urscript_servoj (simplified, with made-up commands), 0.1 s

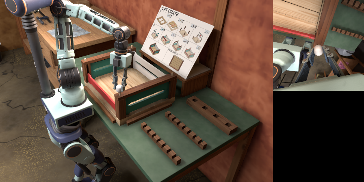R joints 105 -25 52 124 10 73 -88, 222 -202 259, -15 -9 -98, 49 -87 1, 33. Torso joints 365. Base. Camera -309 -1140 1001, 46 67 -58, 83 -56 0
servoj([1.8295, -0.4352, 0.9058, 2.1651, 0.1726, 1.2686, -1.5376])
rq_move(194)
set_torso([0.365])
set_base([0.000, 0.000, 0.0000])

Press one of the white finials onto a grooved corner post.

servoj([1.8684, -0.4384, 0.9383, 2.1658, 0.1826, 1.2626, -1.5494])
rq_move(255)
set_base([0.000, 0.000, 0.0001])
